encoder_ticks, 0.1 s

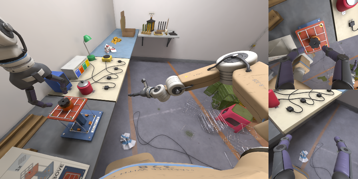R joints 91 34 -123 108 -12 -44 -153, 529 -146 81, 73 30 -61, 37 -93 0, 126, tips 0 -72 146, 0 71 147. L joints 141 25 -124 105 -69 37 -53, 395 233 274, 6 0 -100, 79 -61 5, 50, tips 0 34 146, 0 -33 147. Torso joints 486. Base. Camera 102 -19 556, 68 -16 -72, -23 -97 0
3086,2431,648,3274,1908,1546,306,126,0,-72,146,0,71,147,3654,2334,641,3239,1268,2465,1442,50,0,34,146,0,-33,147,486,0,0,2048

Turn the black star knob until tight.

3086,2430,648,3272,1908,1546,306,126,0,-72,146,0,71,147,3719,2392,679,3341,1270,2424,1505,50,0,34,146,0,-34,147,486,0,0,2048
